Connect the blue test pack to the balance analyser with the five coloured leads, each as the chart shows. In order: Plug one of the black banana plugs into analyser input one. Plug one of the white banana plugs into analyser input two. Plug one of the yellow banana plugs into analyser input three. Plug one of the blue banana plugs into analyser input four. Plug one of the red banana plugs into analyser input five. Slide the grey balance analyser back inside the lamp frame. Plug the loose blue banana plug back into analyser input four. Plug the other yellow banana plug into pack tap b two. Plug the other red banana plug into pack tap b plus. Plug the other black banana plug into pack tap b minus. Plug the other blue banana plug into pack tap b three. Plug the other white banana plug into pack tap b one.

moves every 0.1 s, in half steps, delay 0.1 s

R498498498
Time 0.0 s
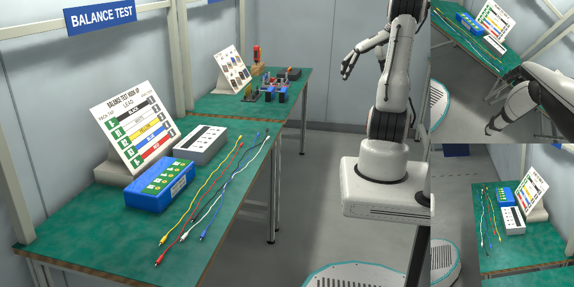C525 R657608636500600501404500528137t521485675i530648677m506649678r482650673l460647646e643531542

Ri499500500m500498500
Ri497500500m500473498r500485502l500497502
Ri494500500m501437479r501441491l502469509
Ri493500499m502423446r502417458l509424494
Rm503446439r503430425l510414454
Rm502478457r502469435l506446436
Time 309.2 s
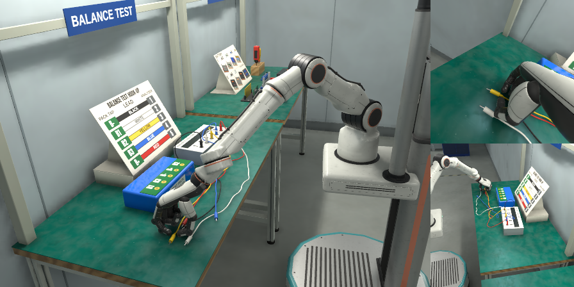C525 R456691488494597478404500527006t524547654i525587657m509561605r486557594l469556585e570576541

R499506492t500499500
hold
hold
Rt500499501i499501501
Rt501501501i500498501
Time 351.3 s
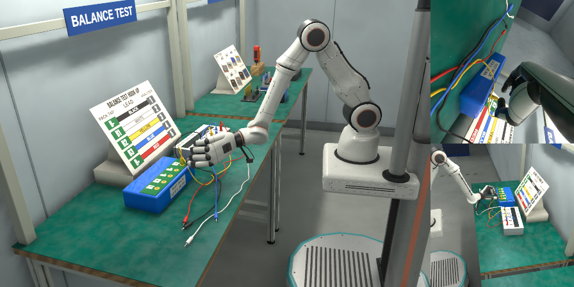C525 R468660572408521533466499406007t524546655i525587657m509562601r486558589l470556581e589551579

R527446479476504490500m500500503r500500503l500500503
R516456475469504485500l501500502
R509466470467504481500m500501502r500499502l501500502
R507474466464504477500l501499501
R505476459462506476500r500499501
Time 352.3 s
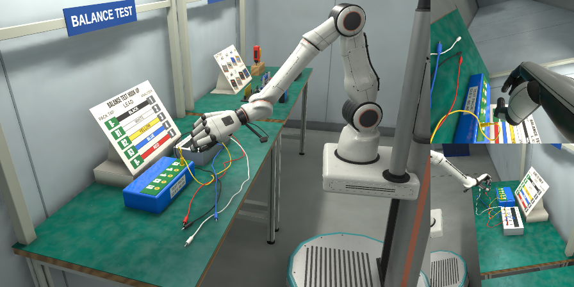C525 R474647551430570514445460426007t524546655i525587657m509562605r486557594l470555585e611542575

R494498452462518468500
R492504453464522467500
R492510453466524467500
R491516457469526469500
R490520463473528470500
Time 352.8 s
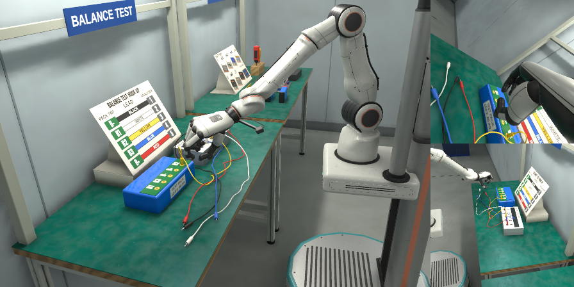C525 R473649537457590498420461454007t524546655i525587657m509562605r486557594l470555585e607543572

R489522467475528472500
R486532464473538470500
R482542462470548466500
R484542462475548470500
R486530474482542479500
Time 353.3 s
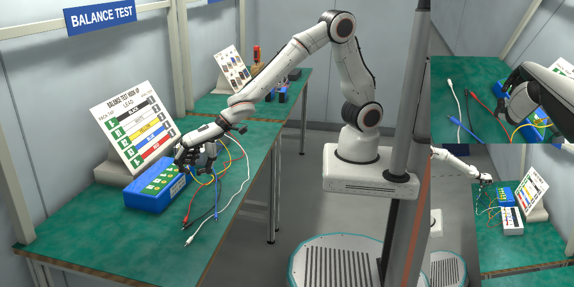C525 R471660525483597483402482494007t524546655i525587657m509562605r486557594l470555585e596548566

R489528480487536484500
R491534479490530487500
R492546475494522489500
R492556477499510492500
R495554479501502494500
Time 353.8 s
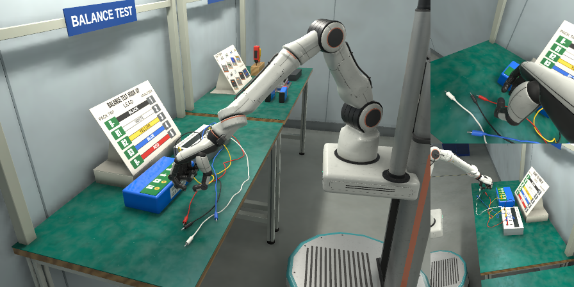C525 R468671518492597477403498523007t524546655i525587657m509562605r486557594l470555585e586555559

R498544486501500496500
R499524492
R500506498
hold
hold
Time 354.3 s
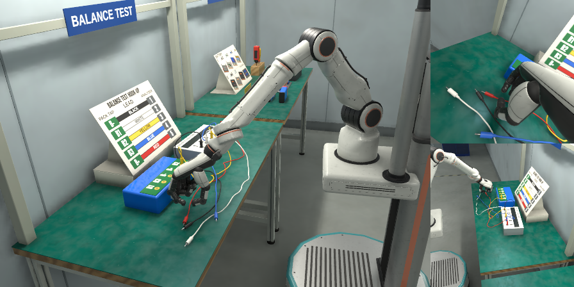C525 R467680515495597478403500523007t524546655i525587657m509562605r486557594l470555585e582558557

R495512485500498500500
R489530469
R489542469502498500500
R493540479500498502500
R496530490
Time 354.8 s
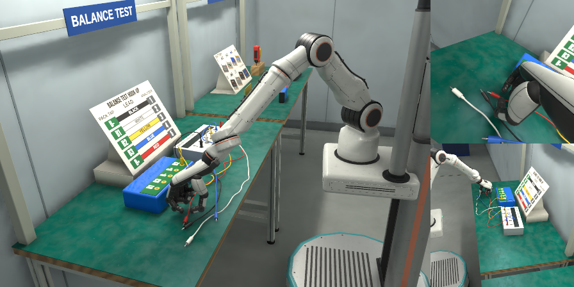C525 R465687510496598479402501522007t524546655i525587657m509562605r486557594l470555585e577564553

R500522498
R500510500
hold
hold
Rt500502500i500497500
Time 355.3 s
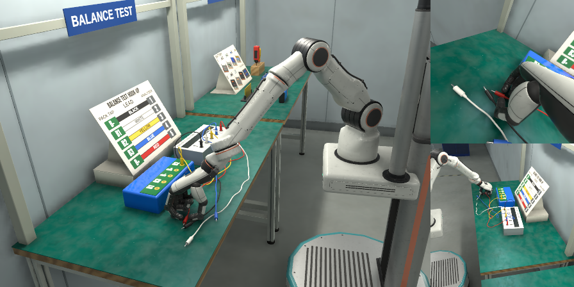C525 R464691509495597478402500521007t524546654i525587657m509562605r486557594l470555585e575565552

R504502501t500504500i501495500
hold
Rt500504500i501495500
R502500502i500495500
Rt500502500
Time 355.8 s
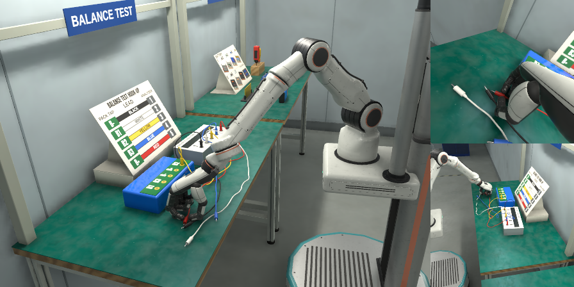C525 R464691509495597478402500521000t525551654i526581656m509562605r486557594l470555585e575565552

Rt500500499i500499500
Rt500505498i501495497m500500497r500500497l500501498
Rt501509496i502491495m500499495r500500496l501500496
Rt501510496i502490495r500500496l501501496
R502500502m500500495r500500496l501501496
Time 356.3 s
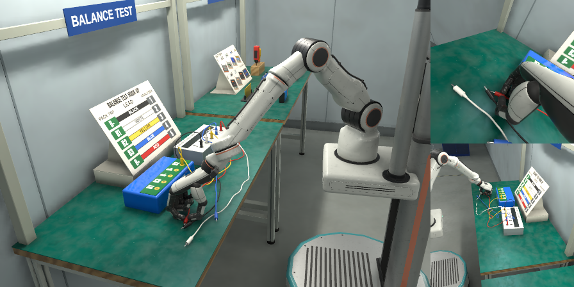C525 R464691509495597478402500521000t525552653i526578656m509562602r486557590l470556582e575565552

Rm500500495r500500496l501501496
Rr500501496
Rm500500496r500501496l500501497
Ri501491496m500500496r500501496l500501497
hold
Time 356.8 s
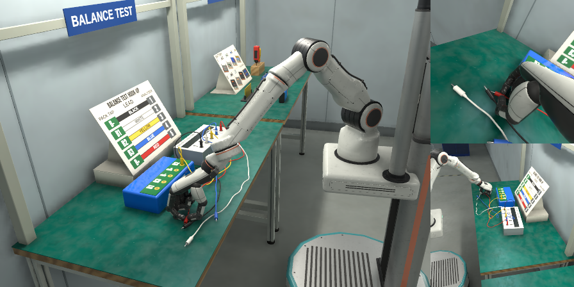C525 R464691509495597478402500521000t525552653i527578656m509562595r486558584l470557576e575565552

Rm500501496r499501497l500501497
hold
hold
Rt501509496i502490495m500502498r500502499l500501499
hold
hold
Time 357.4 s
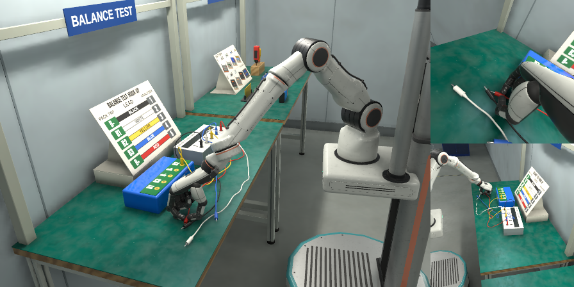C525 R464691509495597478402500521000t524552653i526578656m509564589r486561580l469560572e575565552

Rr499502499
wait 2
R505486503t502513495i503488494
R507468503500498502500t502514494i503487493
R507450503499492506500i502486493
R507442503501486508500t501510496i499490495
R507444505503478508500t501508496i499492496
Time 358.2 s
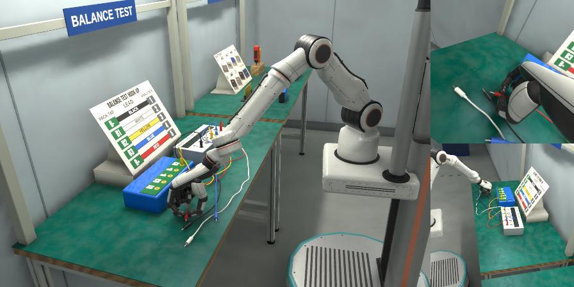C525 R465684509493597478402497518000t524553654i528577656m509564589r485561580l469560572e580560554

R507446503506472509500t501507497i500493497
R507454507506472511500
R509458507506474511500t502509496i502491495
R512452512510470515500t501511495i502490494
R519426529521456529500t502512494i503488493
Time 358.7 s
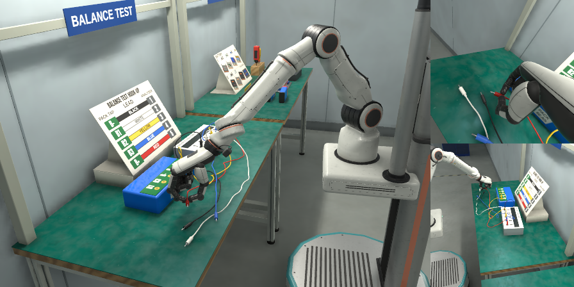C525 R466671511488598482401487493000t524552654i526577657m509564589r485561580l469560572e587554560

R523408543529448540500t502514493i503487492
R524428537524460535500i503486492
R521460527518476525500t501515493i501485492
R514476524515484520500
R512470526518484521500i498487492
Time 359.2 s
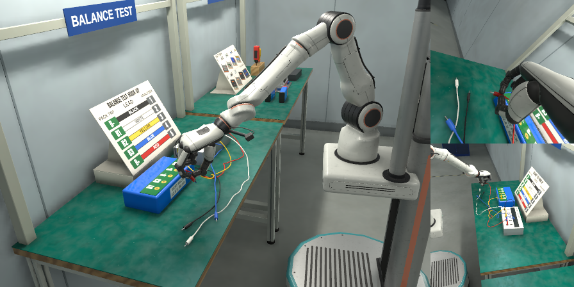C525 R469653520464593495417465456000t524553655i529577657m509564589r485561580l469560572e600546567

R516464536525484526500t502513494i501488493
R517458544531484531500t502510495i502490494
R517458554538484534500t502512495i502489494
R514464559542486536500t502513494i502488493
R512472563544492533500t502515493i503486492
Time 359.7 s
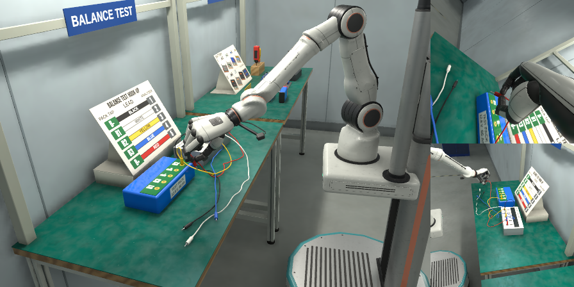C525 R471642533438578513436460434000t524553655i526577657m509564589r485561580l469560572e611542571

R509480565548496531500i503486491
R502488564551498528500
R498494563551502524500
R491500556548504521500
R484504549545504517500
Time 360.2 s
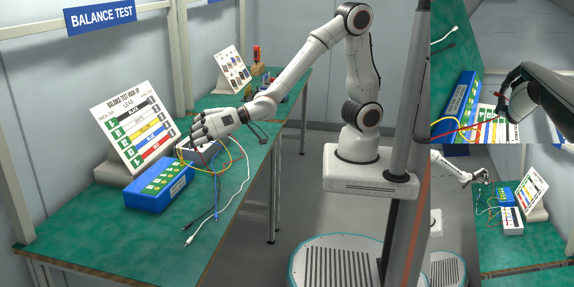C525 R471636551421546539447479418000t524553655i529577657m509564589r485561580l469560572e613541572

R472508543540506512500
R464510538536508510500t501514493i500487492
R449514533525508506500t502515492i501486491
R434520529515506504500
R437520522507506503500
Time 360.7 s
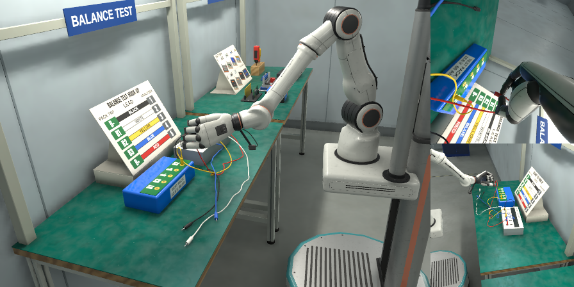C525 R460638563420524555443500418000t525553655i531577657m509564589r485561580l469560572e599546570

R450514518
R473506508498502502500
hold
Rt502514493i495488493
R504496499500498500500t502510495i494492495l500500499
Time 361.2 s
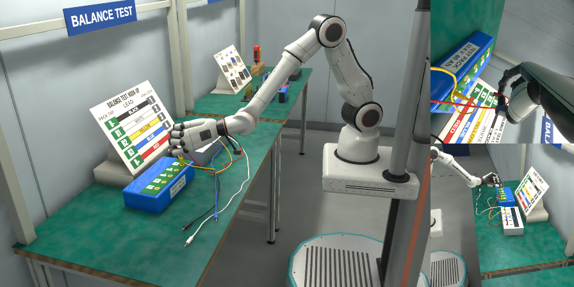C525 R451641566422522558441500420000t524553655i534576656m509564589r485561580l469560572e592549569

Rt502507497i495494497
hold
Rl501500500
hold
hold
R502518502
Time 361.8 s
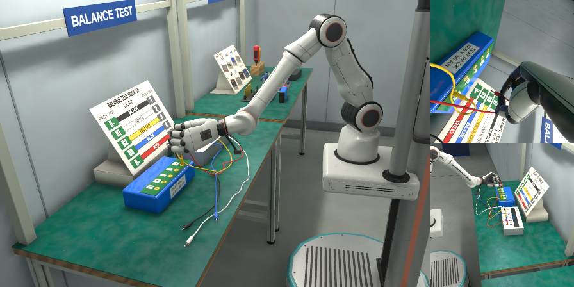C525 R451641566421522557441501419000t524552655i526577657m509564589r485561579l468560572e593549569

R504538501502500500500
R504554501t502508496
R506556499504500501500
R506552499
R504542501t502510496i502491495
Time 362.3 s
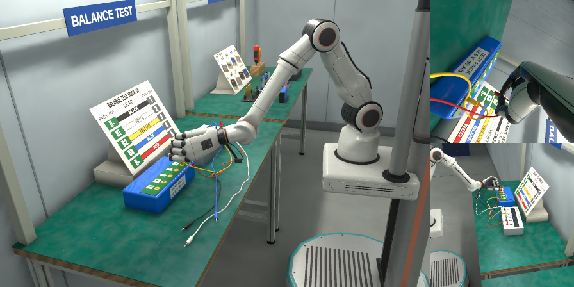C525 R452653565421521558441502419000t524552655i526577657m509564589r485561579l468560572e584554567

R502532502t502511495i502490494
R502522502t501507496i501493496
hold
R504500501
hold
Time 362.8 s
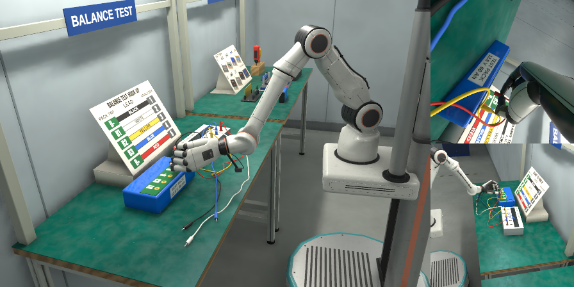C525 R452660565421521558441502419000t524552655i526577657m509564589r485561579l468560572e580557567

R502498502
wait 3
R502498500
R502500500
hold
R504502499
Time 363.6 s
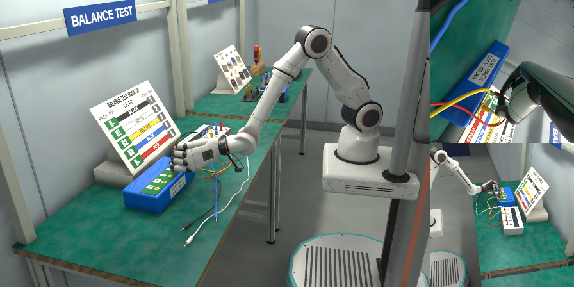C525 R452660565421521558441502419000t524552655i526577657m509564589r485561579l468560572e580557567

R504504501
R502504502
R502504502
R502504502
hold
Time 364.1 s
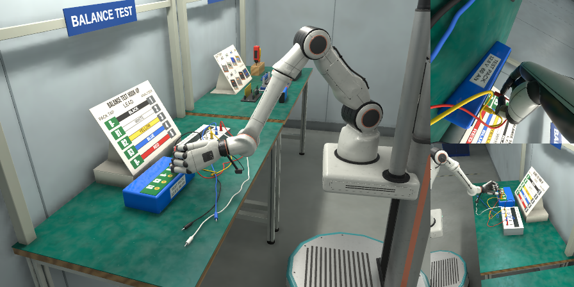C525 R452662565421521558441502419000t524552655i526577657m509564589r485561579l468560572e579558566

hold
hold
R502500502t501508496i502492495
R502502502
R502504502t501510496i502491495
R504506501t502511495i502489494
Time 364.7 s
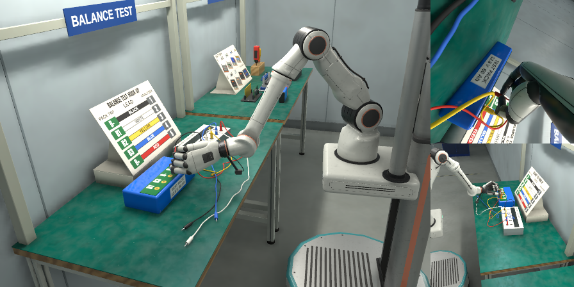C525 R452662565421521558441502419000t524552654i527577657m509564589r485561579l468560572e578559566

R505506503t502513495i502487493
R505508503t502514493i502486491
R505508503t503516492i503484490
R505510503t503518491i504482489
R505510505
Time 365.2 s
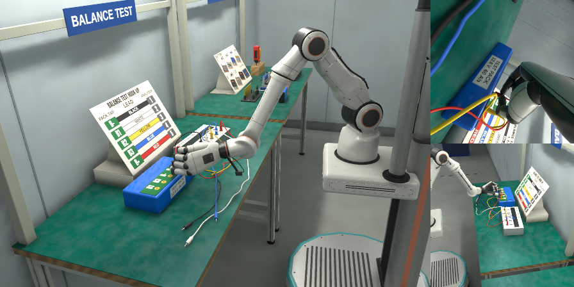C525 R452663565421520558441502419000t523553654i527577657m509564589r485561579l468560572e578559566

R507516507t503517491
R507516507
R507518507
R505520507
R503520506
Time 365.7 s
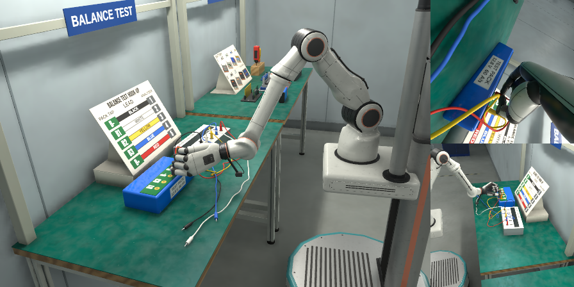C525 R452664565421520558441502419000t522553654i526578657m509564589r485561579l468560572e577560566

R505518503
hold
R507514503
hold
R507516505
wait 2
R507510503t502509496i502490495
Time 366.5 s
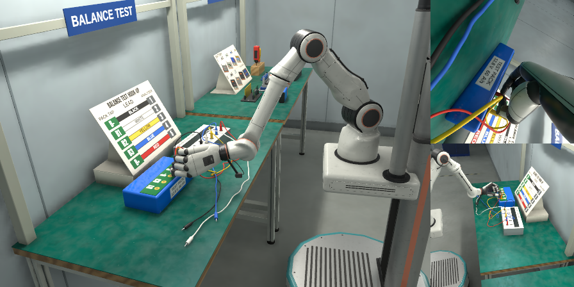C525 R452666565421520558441502419000t522553654i526578657m509564589r485561579l468560572e576560566

R507504503t501500500i500499500
R507502503t500499500i500501500
R505500503t500498500i500502500
R503496504t500497499i500502499
R504492501t500497500i500502500
